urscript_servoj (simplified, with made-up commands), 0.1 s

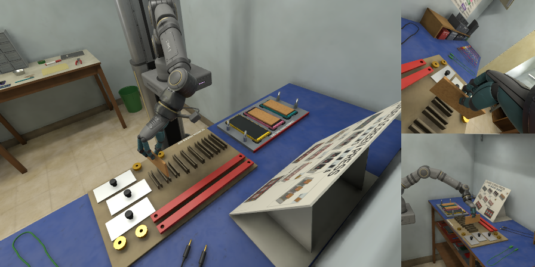R joints 21 49 -2 71 -56 54 100, 541 -330 904, 0 -19 -98, 1 -98 19, 2, tips 13 31 104, 21 44 106, 6 46 105. Torso joints 524. Base. Camera 945 -419 1288, -64 41 -64, 60 80 -9
servoj([0.3717, 0.8470, -0.0263, 1.2419, -0.9779, 0.9426, 1.7366])
rq_move(250)
set_thumb([0.013, 0.031, 0.104])
set_index([0.021, 0.044, 0.106])
set_middle([0.006, 0.046, 0.105])
set_torso([0.524])
set_base([0.000, 0.000, 0.0000])

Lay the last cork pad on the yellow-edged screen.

servoj([0.4170, 0.7843, 0.0965, 1.2588, -0.8207, 1.0161, 1.6213])
rq_move(255)
set_thumb([0.014, 0.042, 0.101])
set_index([0.018, 0.038, 0.104])
set_middle([0.005, 0.042, 0.103])
set_base([0.000, 0.000, 0.0004])
